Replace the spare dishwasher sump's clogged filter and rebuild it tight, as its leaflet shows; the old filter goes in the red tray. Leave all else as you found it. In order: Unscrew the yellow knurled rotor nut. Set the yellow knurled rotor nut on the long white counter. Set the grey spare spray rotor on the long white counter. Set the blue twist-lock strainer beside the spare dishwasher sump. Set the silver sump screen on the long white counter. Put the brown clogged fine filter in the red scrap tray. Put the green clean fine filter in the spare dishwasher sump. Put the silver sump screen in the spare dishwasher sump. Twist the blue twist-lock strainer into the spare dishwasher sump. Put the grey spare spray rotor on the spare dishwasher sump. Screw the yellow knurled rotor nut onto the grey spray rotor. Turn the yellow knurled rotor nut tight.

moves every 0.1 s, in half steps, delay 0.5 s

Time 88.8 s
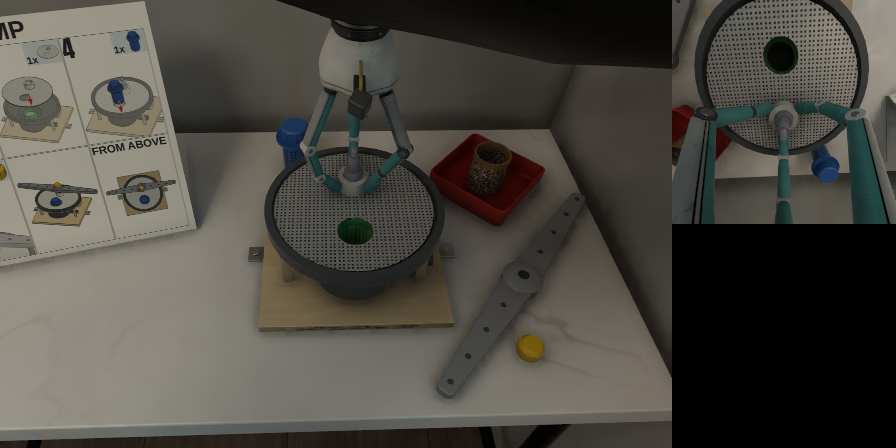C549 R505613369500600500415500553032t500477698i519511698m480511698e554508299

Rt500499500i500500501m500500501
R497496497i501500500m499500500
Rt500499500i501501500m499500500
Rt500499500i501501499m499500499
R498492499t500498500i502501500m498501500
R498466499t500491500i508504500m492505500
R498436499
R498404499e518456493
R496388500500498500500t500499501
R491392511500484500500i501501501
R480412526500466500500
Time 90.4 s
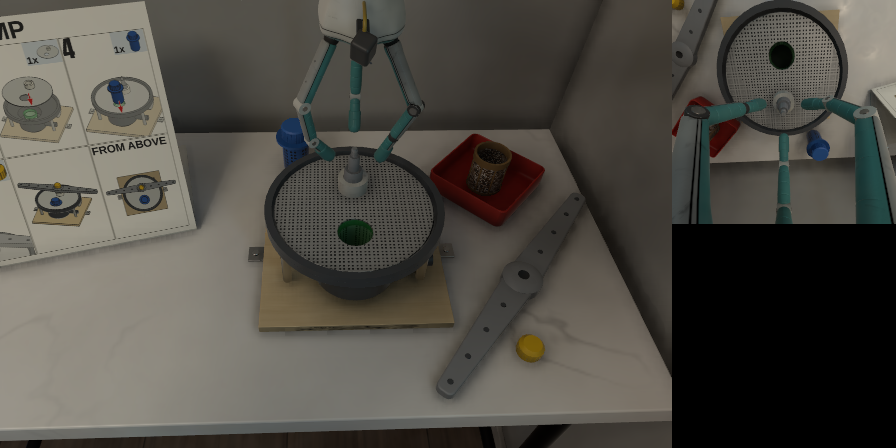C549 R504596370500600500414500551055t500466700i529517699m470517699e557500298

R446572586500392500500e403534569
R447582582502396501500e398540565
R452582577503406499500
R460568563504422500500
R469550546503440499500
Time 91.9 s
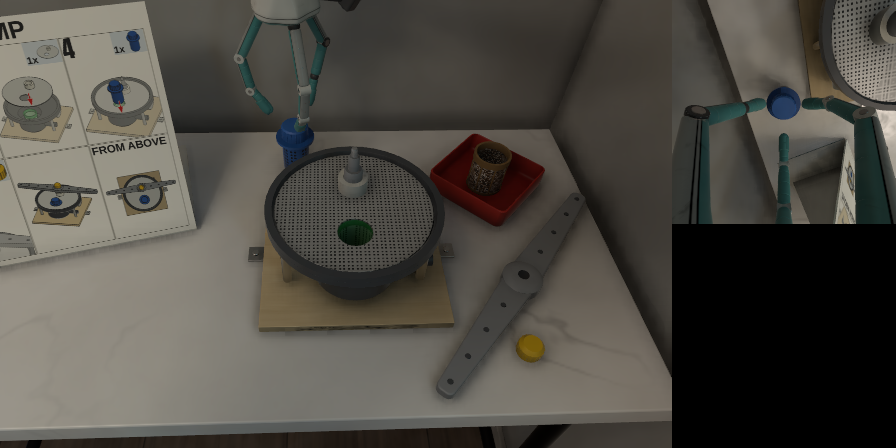C549 R484611404500600500435500424056t500465700i530517700m470517699e521508324

hold
hold
hold
hold
Rt500506500i495497500m504498501
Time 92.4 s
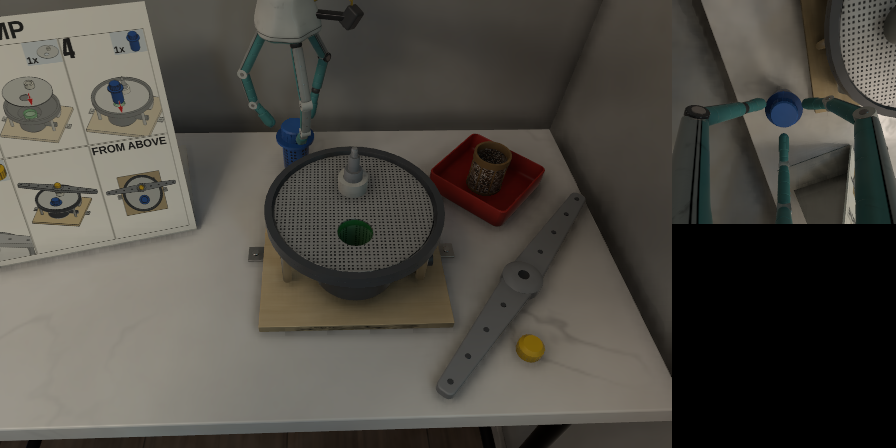C549 R484618404500600500435500424056t500465700i530517700m470517699e518512324

Rt500512500i490494500m509495501
Rt500511500m510494500
Rm505497500
Rt500502499i497498499m503499499
Rt500506498i491495497m508496498
Rt500510497i486492495m513492496
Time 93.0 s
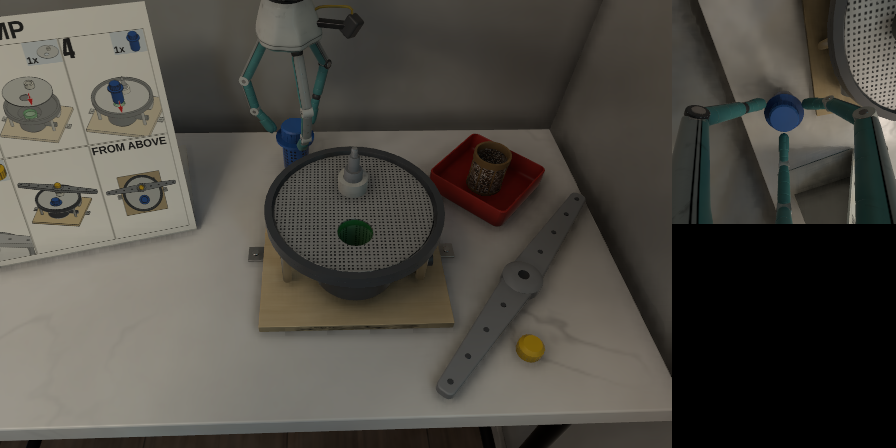C549 R484620404500600500435500424054t500467700i528517700m471517699e518513324

Rt500510497
R497482497
R497454497500498500500
R496418494500496500500m513493496e530456500
R495384487500492500500e545440497
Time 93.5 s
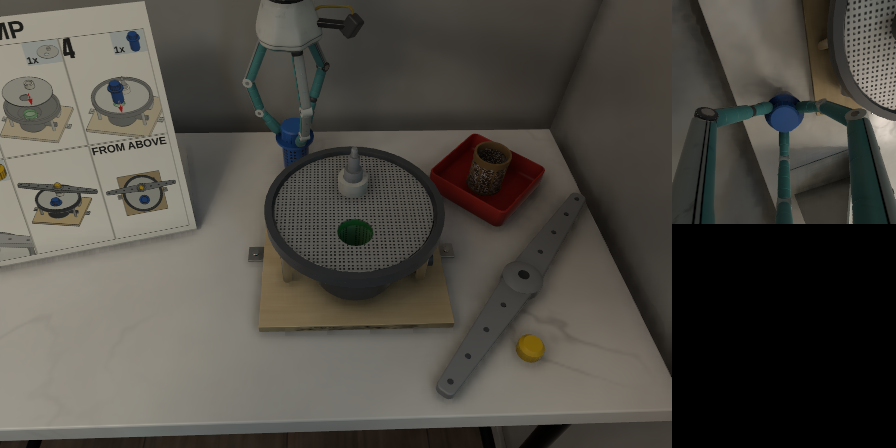C549 R484620404500600500435500424036t500477699i521512700m478513700e518513324

R492370479500488500500i487492496m514492496e550434495
R488376473500484500500e547440492
R482400455498474499500t500511497i486491495m515491495
R475428432498458499500
R474448399498438499500
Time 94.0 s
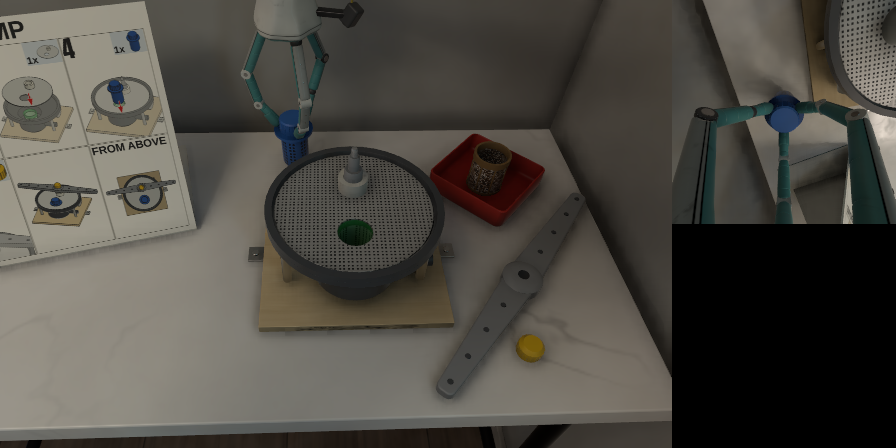C549 R484612403500600500436500423035t500477699i520512699m478513700e522508324

R478460369498420499500
R497464351497408501500e591474435
R521466344497402501500e600472419
R551468352497400501500e604472405
R575472367497404501500e598474398
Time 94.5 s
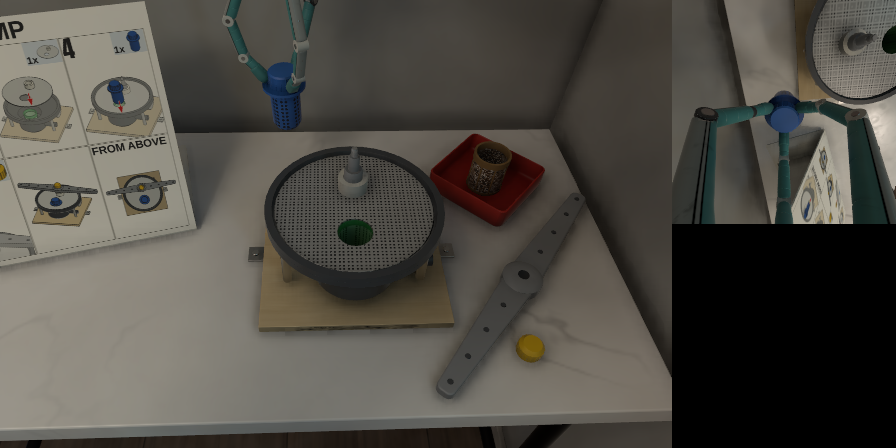C549 R481591395500600501451501413034t500477699i520512699m478512700e534498320

R591482389498408499500e592476393
R597494411498416499500
R590512432498428499500
R573534453498444499500
R548550470498464499500
